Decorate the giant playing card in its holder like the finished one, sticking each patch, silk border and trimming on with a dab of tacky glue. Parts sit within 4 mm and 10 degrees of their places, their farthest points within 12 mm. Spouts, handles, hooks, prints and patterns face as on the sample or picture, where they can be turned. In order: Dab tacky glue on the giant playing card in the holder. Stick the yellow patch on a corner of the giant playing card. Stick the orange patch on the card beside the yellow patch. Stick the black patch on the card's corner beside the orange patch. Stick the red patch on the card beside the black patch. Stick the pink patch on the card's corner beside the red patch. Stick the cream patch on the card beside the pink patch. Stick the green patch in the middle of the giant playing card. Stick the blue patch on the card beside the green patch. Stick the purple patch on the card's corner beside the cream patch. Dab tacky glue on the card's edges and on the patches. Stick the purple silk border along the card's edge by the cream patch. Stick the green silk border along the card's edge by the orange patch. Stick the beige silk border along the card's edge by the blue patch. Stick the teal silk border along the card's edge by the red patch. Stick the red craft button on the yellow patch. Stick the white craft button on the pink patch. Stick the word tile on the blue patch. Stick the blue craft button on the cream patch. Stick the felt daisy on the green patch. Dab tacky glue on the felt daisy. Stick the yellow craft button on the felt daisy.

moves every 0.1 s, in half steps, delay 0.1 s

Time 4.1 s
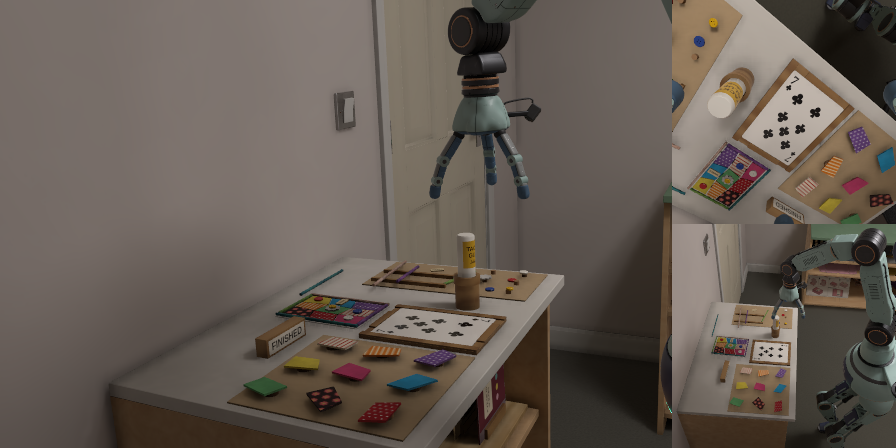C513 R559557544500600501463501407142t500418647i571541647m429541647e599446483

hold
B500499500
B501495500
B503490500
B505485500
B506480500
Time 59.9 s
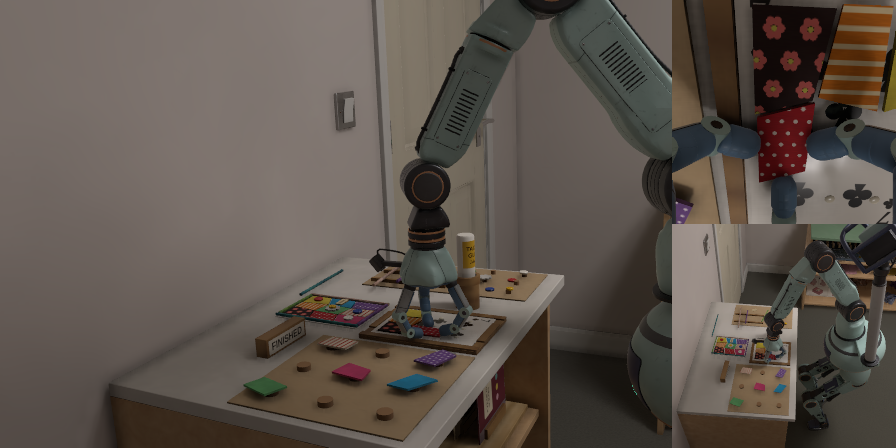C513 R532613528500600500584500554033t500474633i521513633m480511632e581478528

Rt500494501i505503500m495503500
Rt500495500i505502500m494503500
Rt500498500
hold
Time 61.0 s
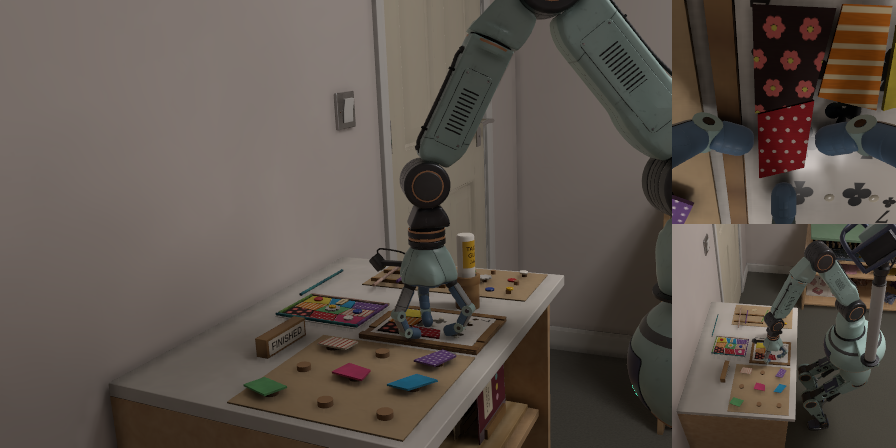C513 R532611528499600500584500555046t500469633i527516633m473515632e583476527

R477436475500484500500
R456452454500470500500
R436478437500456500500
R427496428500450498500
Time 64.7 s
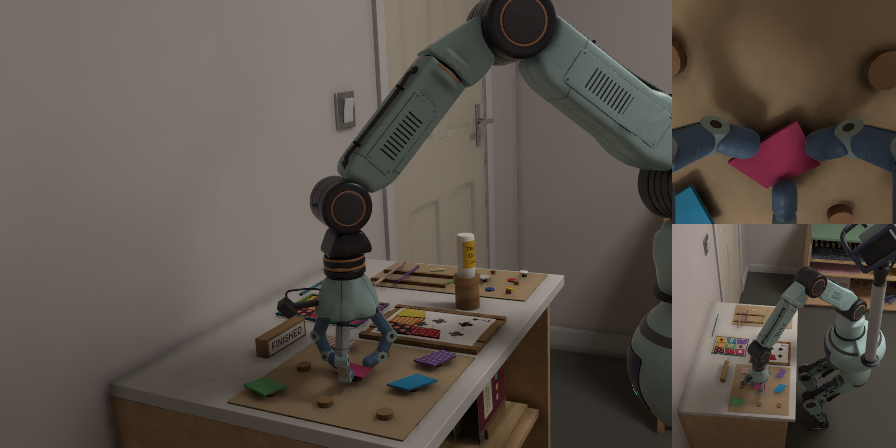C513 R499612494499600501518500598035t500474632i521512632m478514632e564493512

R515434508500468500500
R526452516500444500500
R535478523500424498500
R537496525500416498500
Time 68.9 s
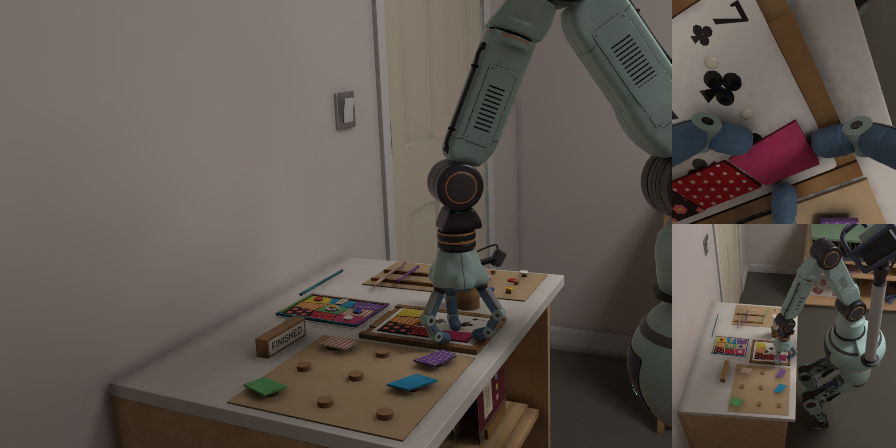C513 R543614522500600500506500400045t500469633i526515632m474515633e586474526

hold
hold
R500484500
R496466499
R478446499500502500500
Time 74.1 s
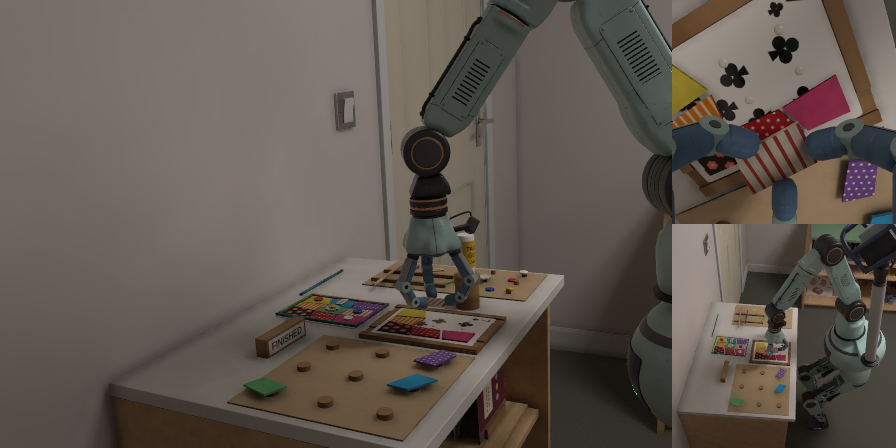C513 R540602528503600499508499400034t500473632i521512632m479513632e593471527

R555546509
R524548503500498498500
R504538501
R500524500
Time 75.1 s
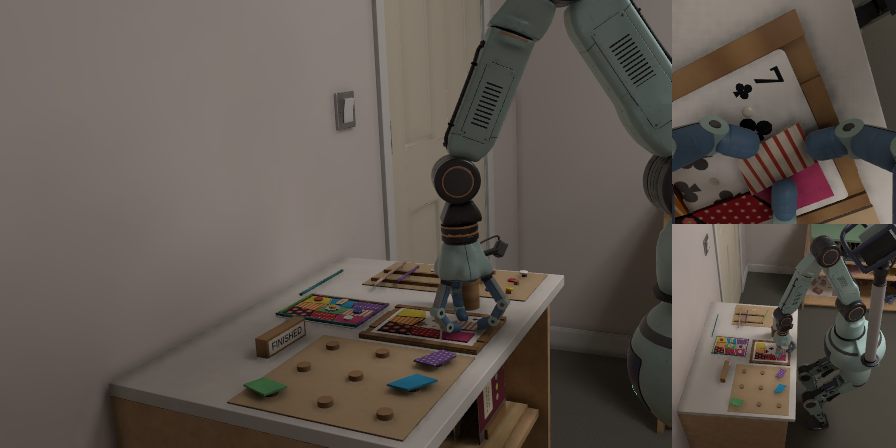C513 R548613530504600499510498401034t500473632i521512632m479513632e588474529

Rt500498500i502501500m498501500
Rt500495500i504502500m496503500
Rt500494501i507504500m494503500
Rt500496500
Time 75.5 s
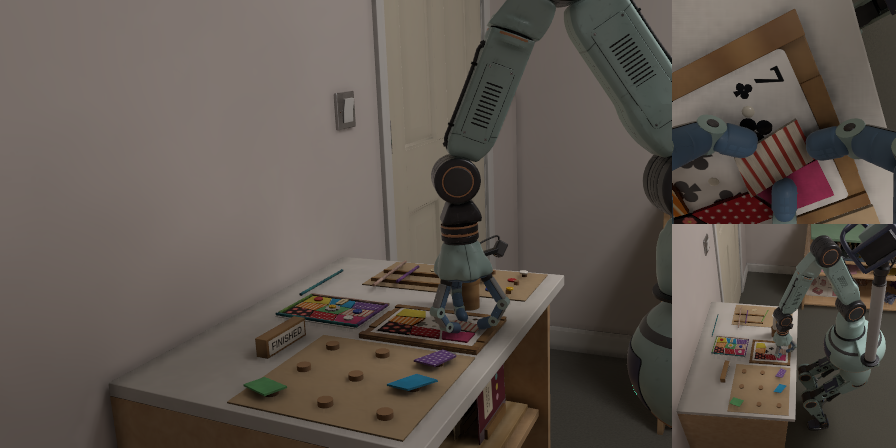C513 R548613530504600499510498401040t500470632i523513632m476514632e588474529

hold
hold
hold
hold
R500484500t500500501i501500501m499500501
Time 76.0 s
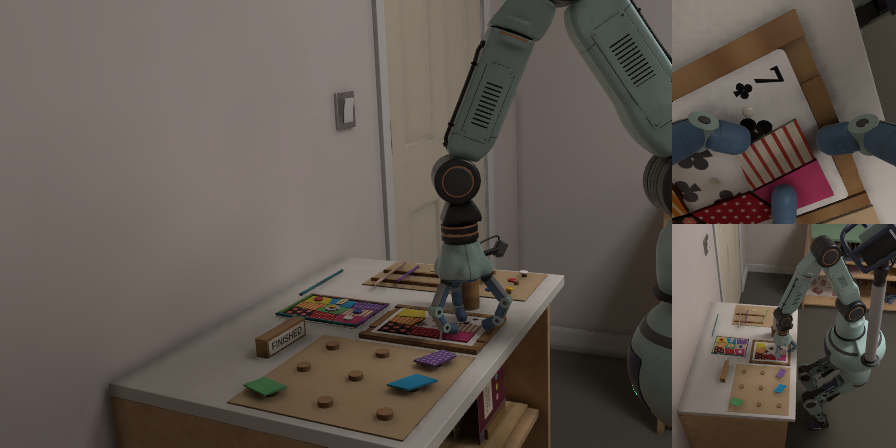C513 R548613530504600499510498401048t500467632i528516632m473516633e588474529

R496466497
R478448487500504500500
R453438474500506500500
R423456458500510500500
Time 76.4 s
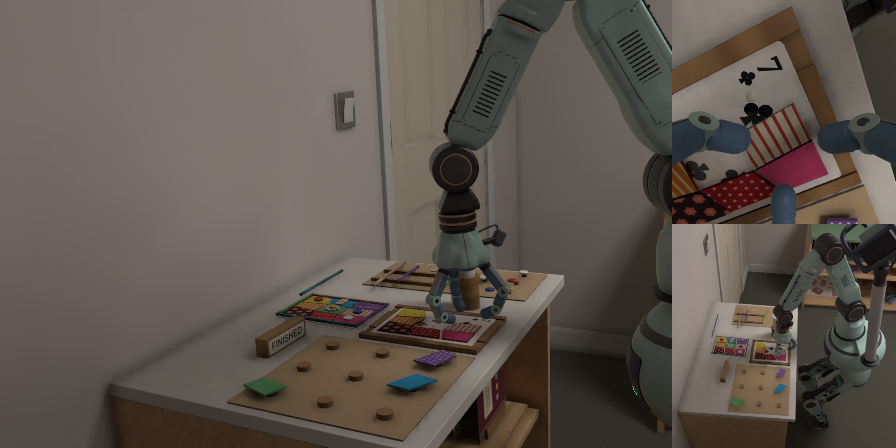C513 R545604528504600499508499400049t500467633i528516633m472516633e594471527

R400484445502514500500
R387500437502514502500
R386500435500514502500
R389500437499516504500
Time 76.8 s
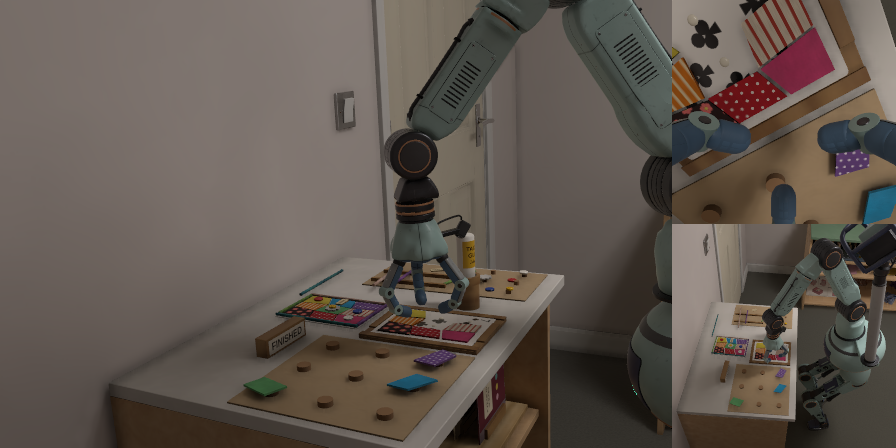C513 R526600517504600500500500400049t500467633i529516633m472516633e585475524

R387502437499516504500
R386502435499514504500
R387502437499514504500
R387500437501516504500
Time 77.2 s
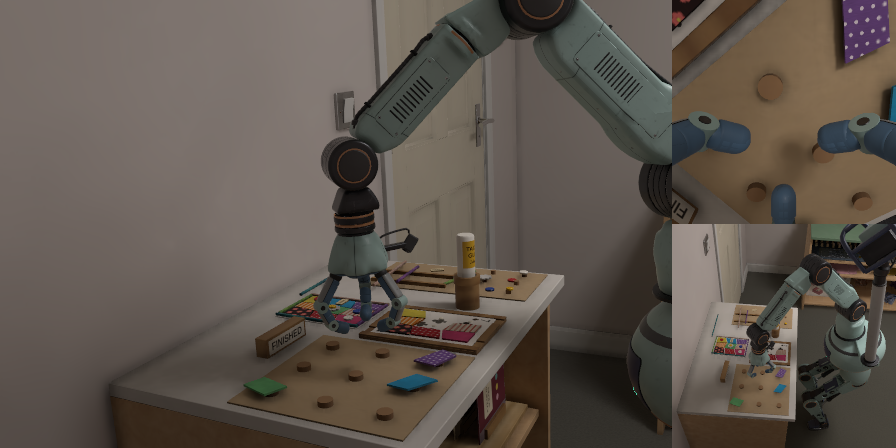C513 R499601502502600500487500401049t500467633i529516633m472516633e566490515

R389500437501514504500
R395502440499514504500
R404508445499512504500
R436522465500508502500
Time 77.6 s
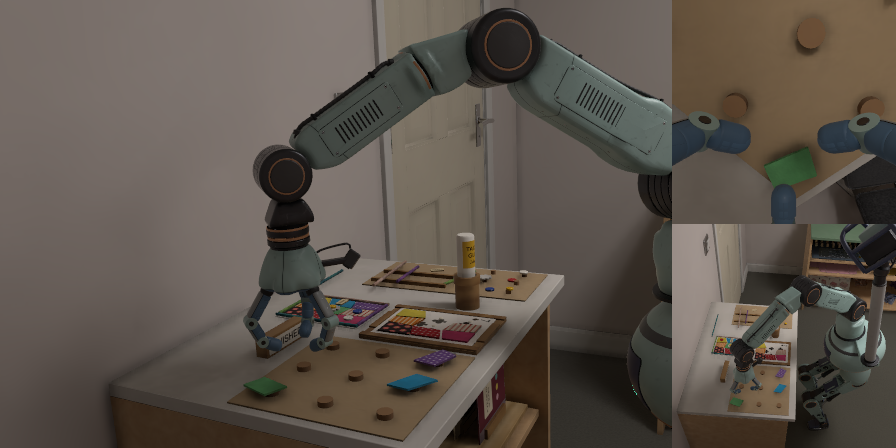C513 R476601488501600501476501403049t500467633i529516633m472516633e553509507

R466532483500504502500
R487524494
hold
hold
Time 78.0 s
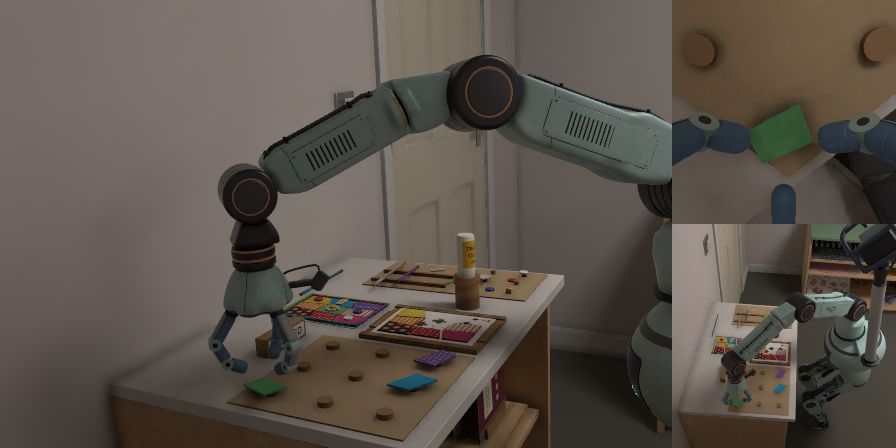C513 R469606484500600501473501404049t500467633i529516633m472516633e549516505

hold
R498518502
R498534502
R498538500
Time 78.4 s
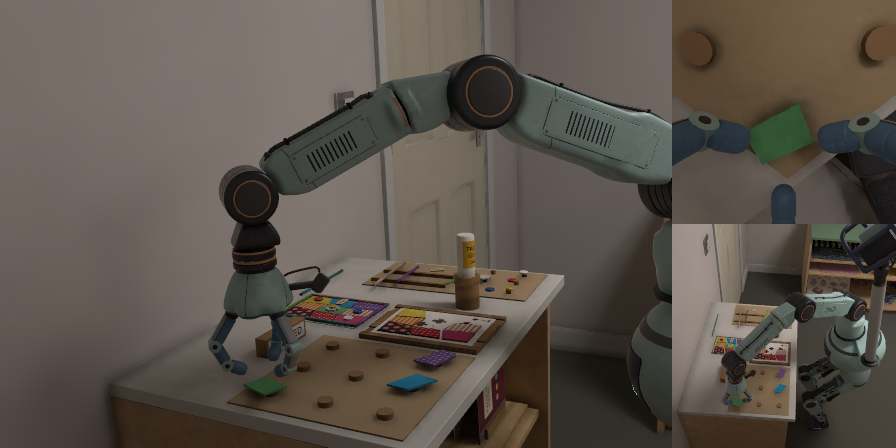C513 R469608485500600501474501404049t500467633i529516633m472516633e549518505

R500532500
R500518500
hold
hold
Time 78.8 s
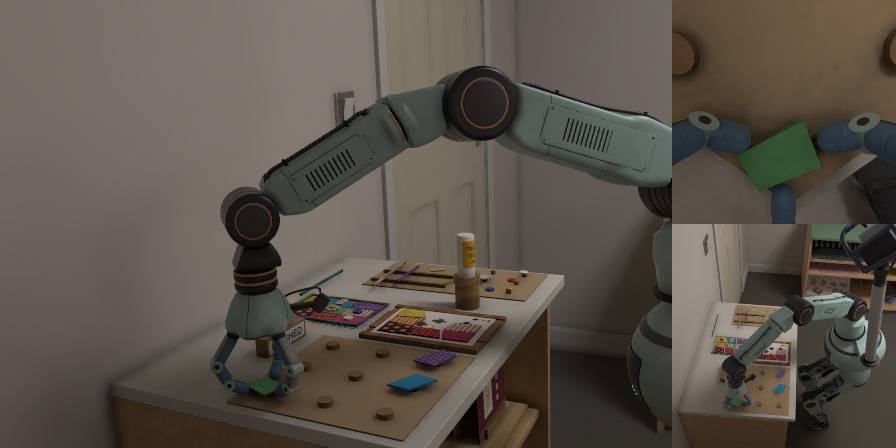C513 R469614485500600501474501404049t500467633i529516633m472516633e548520505

Rt500505499i495498499m504498499
hold
Rm504498499
Ri496497500m505497500
Rt500505500i496497500
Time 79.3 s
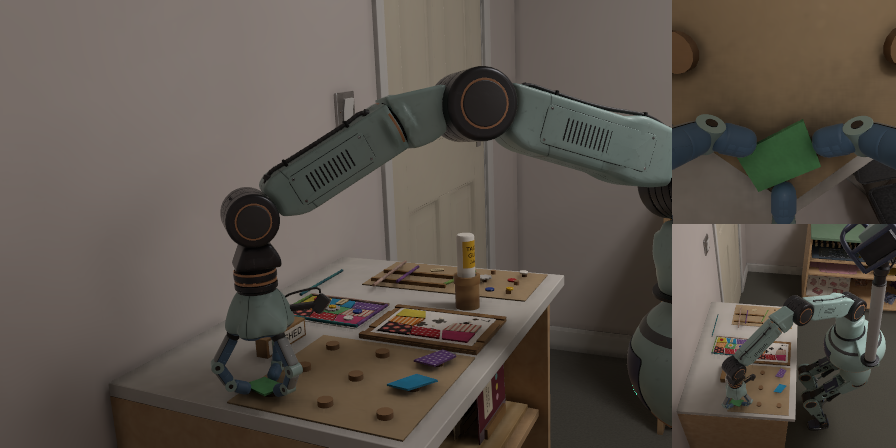C513 R469614485500600501474501404040t500472632i524514632m475514633e548520504

Rt500506500i496497500m504498500
Rt500502500i499499499m502499499
Rt500502499i497499498m503498498
hold
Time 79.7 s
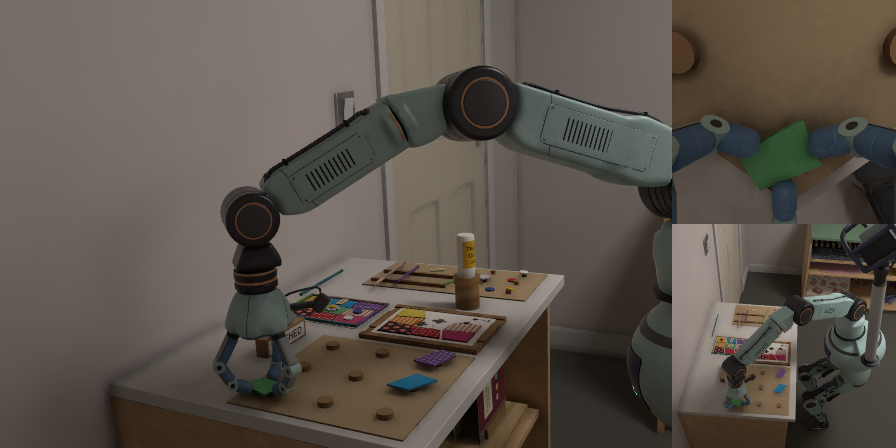C513 R469613485499600501474501404037t500474633i523513633m477514633e548519505

Rt500502498
hold
hold
R500486500
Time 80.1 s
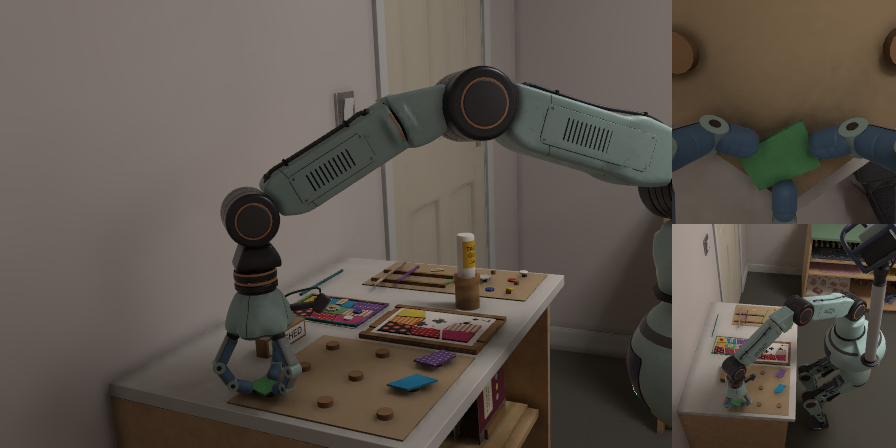C513 R469614485500600501474501404037t500473632i522514632m477514633e548520504

R502468500500504500500
R509444507500512500500
R520432517500524500500
R539450529500546500500
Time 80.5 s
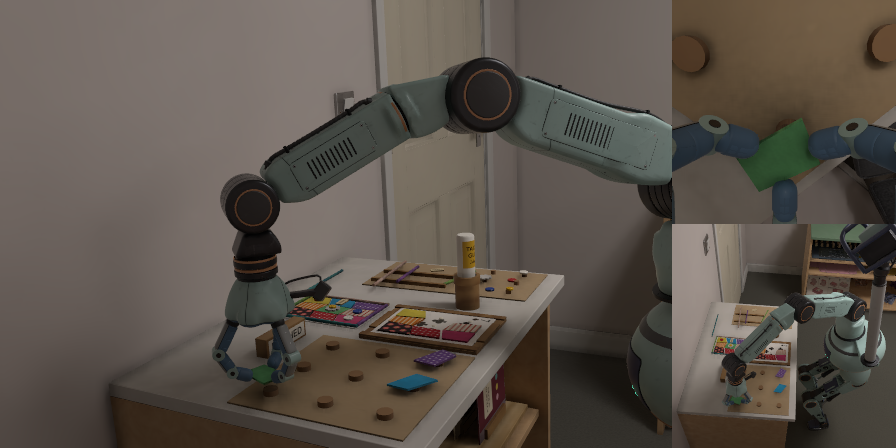C513 R470605486499600501468501405037t500473632i522514632m477514633e551512506

R551478541500566500500
R558494548500574500500
R558498548500576500500
R558500548498576498500
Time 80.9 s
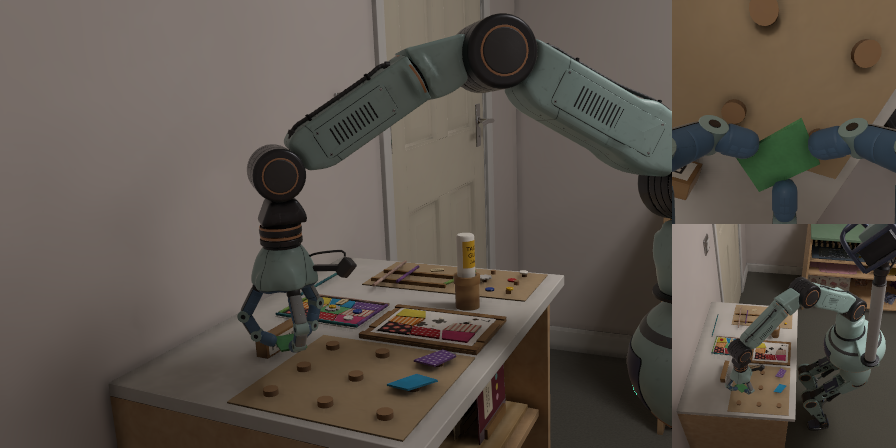C513 R481600494499600501428500431037t500473632i522514632m477514633e559498512

R558502548498576498500
R558502548500574498500
R558500548500576498500
R558500548500576498500
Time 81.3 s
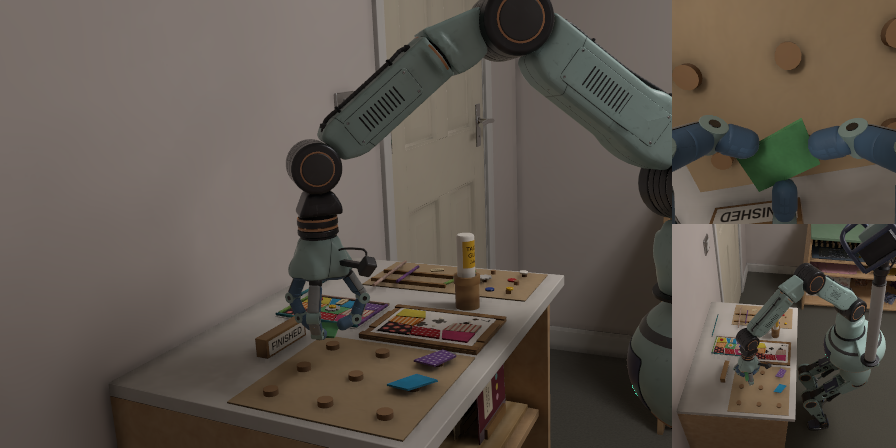C513 R492601503499600500404499474037t500473632i522514632m477514633e565491517

R558500548500576500500
R559500546500576500500
R559500546500574498500
R558500548500574498500i499498499m502497498
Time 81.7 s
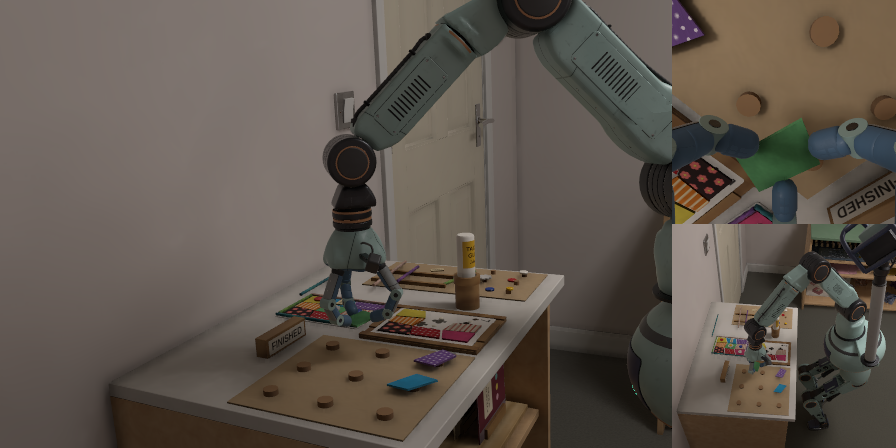C513 R506600515499600500407499536037t500473632i522514632m477514633e575482523

R556500548500574498500
R559500546500576498500
R559500546502576500500
R558500548502576500500
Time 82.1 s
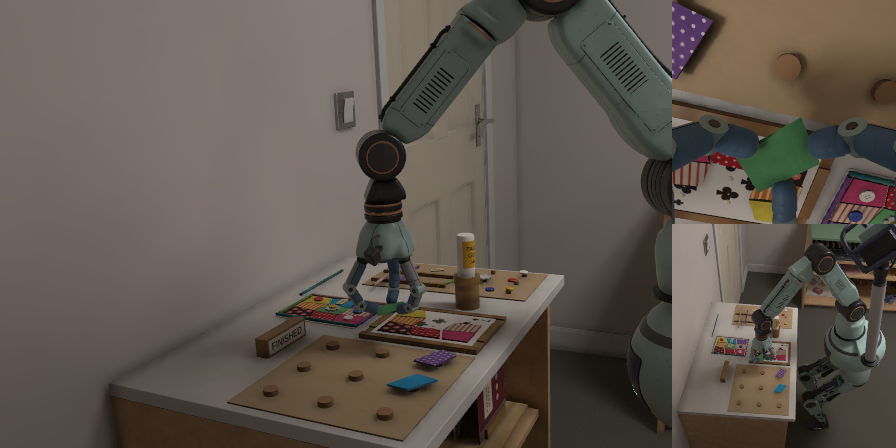C513 R519601525499600500441500581037t500473632i523513632m477513632e583476527

R557504546500572498500
R555514543500570498500
R549528541500564500500
R531544526500542500500
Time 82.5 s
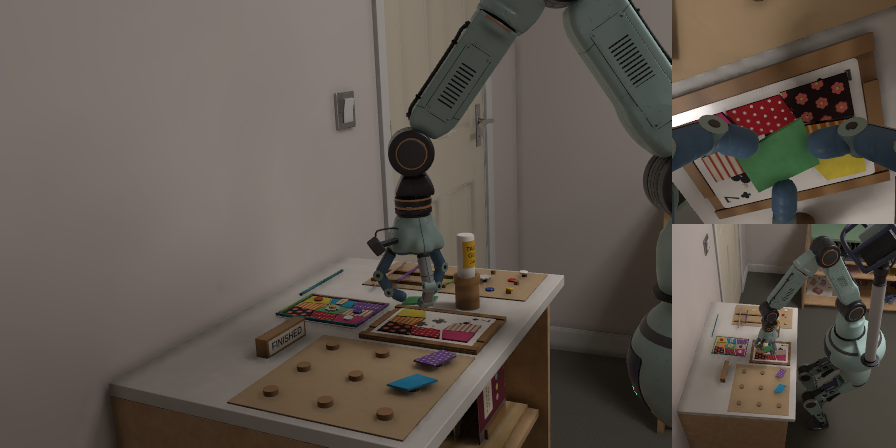C513 R531603535499600500491500600037t500473632i523513632m477513632e588474530

R513552510500518498500
R504544503
R502528500
R500512500
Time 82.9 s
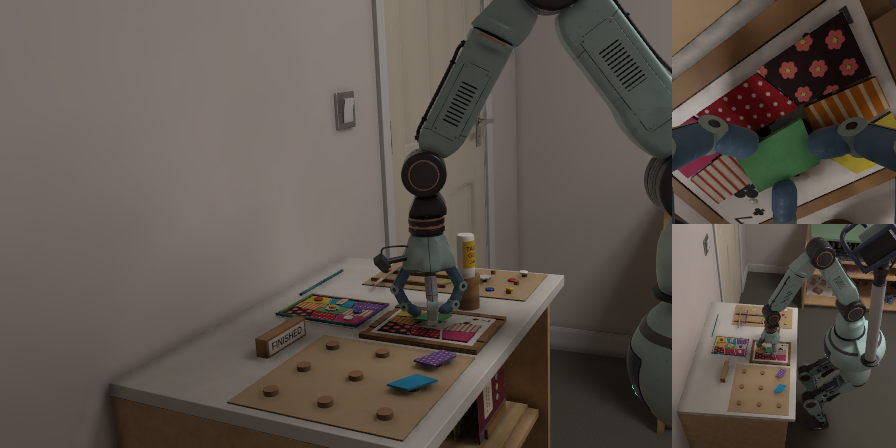C513 R534612538500600500504500600037t500473632i523513632m477513632e582477531

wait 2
R500500500
Rt500502499i499500499m501498499
Rt500501500i499500500m500499500
Rt500499500i501501500m499501500
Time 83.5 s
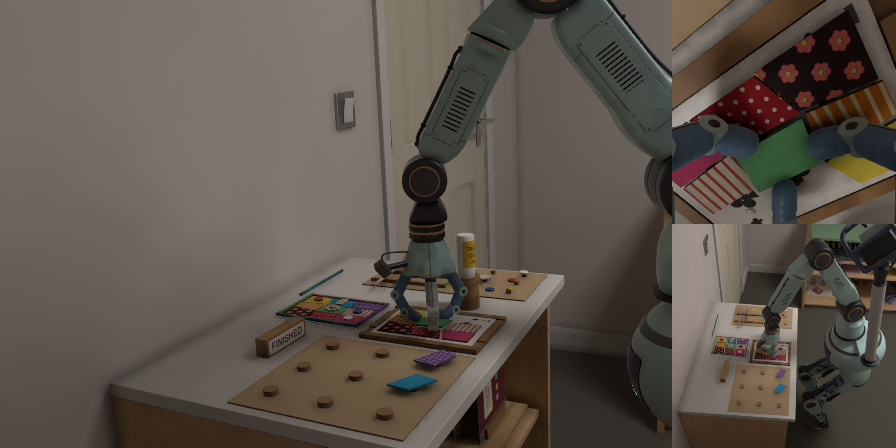C513 R534613538500600500504500600037t500473632i522513632m477513632e582478531

Rt500496500i503501500m497502500
Rt500495500i505502500m496502500
Rm496502500
hold
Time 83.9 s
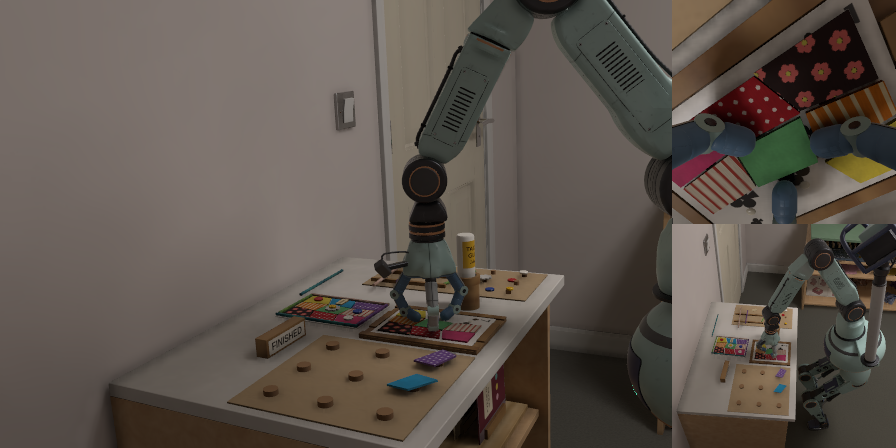C513 R534613538500600500504500600044t500469632i525514632m474515632e582478531

Ri502501500
Ri501501501
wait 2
R500486500
R500470498
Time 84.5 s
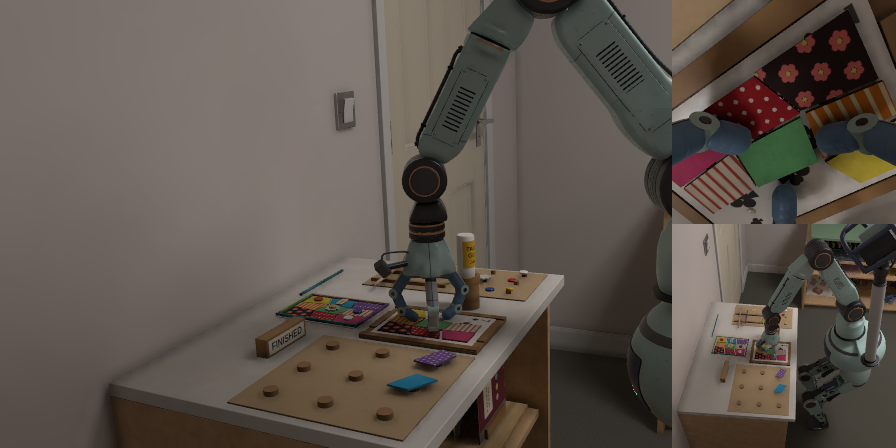C513 R534613538500600500504500600048t500468632i528516633m472516632e583477531

R496450481
R491438461
R484454425
R477480396500498500500
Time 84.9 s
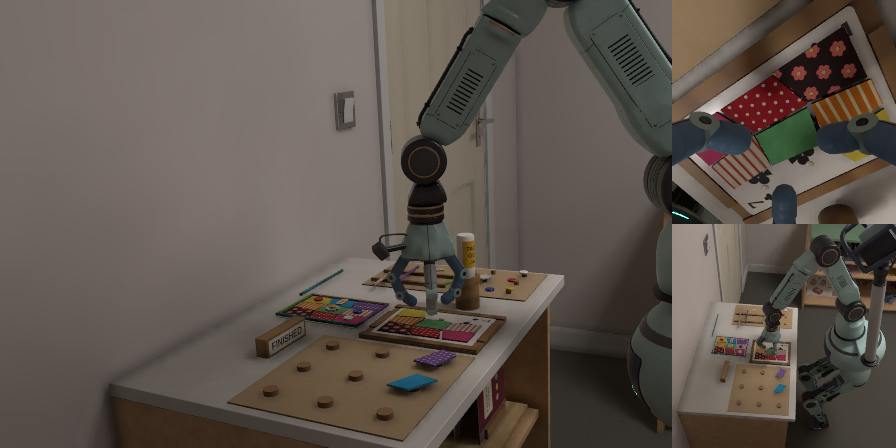C513 R532602532500600500504500600048t500468632i528516633m472516632e590473527

R473496383
R473500382498498500500
R475502382498498500500
R475502382498496500500
